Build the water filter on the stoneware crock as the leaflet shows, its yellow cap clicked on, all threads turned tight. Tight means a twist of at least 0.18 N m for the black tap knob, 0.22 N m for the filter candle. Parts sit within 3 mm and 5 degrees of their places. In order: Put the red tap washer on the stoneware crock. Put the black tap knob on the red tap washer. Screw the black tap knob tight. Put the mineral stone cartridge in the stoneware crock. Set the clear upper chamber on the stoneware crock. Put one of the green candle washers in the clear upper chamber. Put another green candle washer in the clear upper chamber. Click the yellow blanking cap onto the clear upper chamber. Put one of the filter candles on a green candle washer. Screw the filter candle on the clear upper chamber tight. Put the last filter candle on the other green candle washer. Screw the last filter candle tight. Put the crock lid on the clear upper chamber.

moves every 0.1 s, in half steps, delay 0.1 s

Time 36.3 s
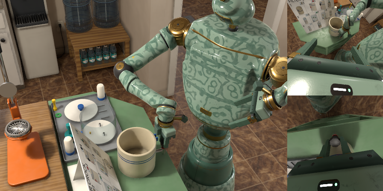C540 R531793517501600499542499409040e483733573 L582707474430567525535500594110e686702460

hold
R501498502500496506505
R501500502496488518500
R500500500496468523500
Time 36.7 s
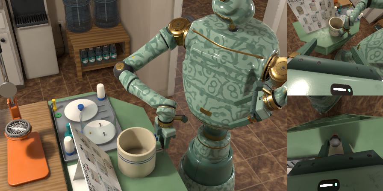C540 R531793517499600499543500410037e483732572 L582707474430567525535500594110e686702460

R500500500501432515500
R501498502509404507500
R499498503514394503500
R500498500514394503500e502504499
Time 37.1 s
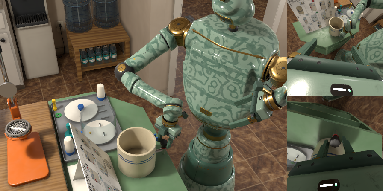C540 R531793517489599496580506440042e484732569 L582707474430567526535500594110e686702460

R500500500514394503500
R501500502514394503500
R500498500512394504500
R500498500512394504500
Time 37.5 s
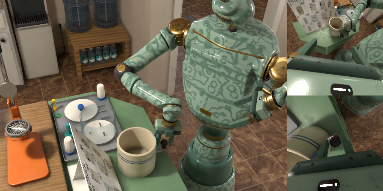C540 R531793517489599496598512519042e484732569 L582707474430567525535500594110e685702460

R500500500514394503500e503504501
R501500502514394503500
R501500502512394504500
R498500501512394504500
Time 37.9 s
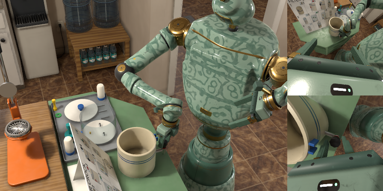C540 R531793517489599496552509585042e484732569 L582707474430567526535500594110e686702460

R500498500512394504500
R500498500514394503500e503506501
R500500500515394505500
R500500500512394504500
